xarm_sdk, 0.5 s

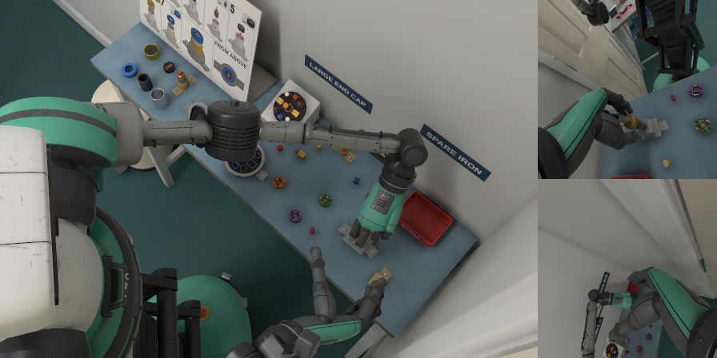R 436 -11 378, 34 91 -22, 80 -40 -44, 96, tips 15 -12 123, 21 106 124, 4 106 125, -13 107 122, -28 104 102. L 528 146 106, 1 -1 -100, 59 80 0, 34, tips 15 -22 125, 24 -71 126, 6 -71 125, -10 -40 66, -21 -39 60. Base. Camera 320 -202 1166, 2 41 -91, 99 -10 -3
right.set_servo_cartesian([436.2, -10.6, 377.9, -116.6, -60.5, 3.3])
right.set_gripper_position(850)
right.move_thumb(14.9, -12.0, 123.1)
right.move_index(21.1, 105.7, 124.2)
right.move_middle(3.9, 106.3, 125.3)
right.move_ring(-12.5, 106.7, 121.6)
right.move_little(-28.1, 104.4, 102.2)
left.set_servo_cartesian([528.1, 146.5, 105.6, -179.8, 0.6, 143.6])
left.set_gripper_position(297)
left.move_thumb(14.7, -22.3, 124.8)
left.move_index(23.7, -70.8, 125.8)
left.move_middle(6.1, -70.9, 125.1)
left.move_ring(-10.0, -40.1, 66.1)
left.move_little(-21.2, -39.3, 59.7)
base.move(0.0, 0.0, 0.0)

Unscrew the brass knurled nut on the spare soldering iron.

right.set_servo_cartesian([435.7, -10.3, 378.0, -116.6, -60.6, 3.3])
left.set_servo_cartesian([527.3, 147.8, 105.8, -180.0, 0.0, 141.3])
left.move_thumb(14.8, -22.4, 124.8)
left.move_middle(6.0, -71.7, 125.2)
left.move_ring(-10.1, -40.1, 65.6)
left.move_little(-20.9, -39.4, 59.8)
base.move(0.1, 0.0, 0.0)
